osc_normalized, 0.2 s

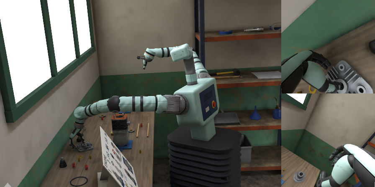R 602 -325 370, 40 -11 -91, 44 -85 30, 21, tips 14 16 91, 13 63 92, 6 36 62. L 630 428 37, -18 -26 -95, -52 -79 31, 46, tips 13 -10 105, 18 -69 105, 4 -69 105. Base. Camera -754 1749 886, 54 -79 -28, -84 -54 -7

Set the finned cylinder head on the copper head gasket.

[0.000, 0.000, 0.000, 0.000, 0.000, 0.000, 0.49, 0.000, 0.000, 0.000, 0.000, 0.000, 0.000, 0.000, 0.000, 0.000, 0.003, 0.001, -0.061, 0.000, 0.000, 0.000, -0.14, 0.000, 0.000, 0.000, 0.000, 0.000, 0.000, 0.000, 0.000, 0.000, 0.000, 0.000, 0.000]
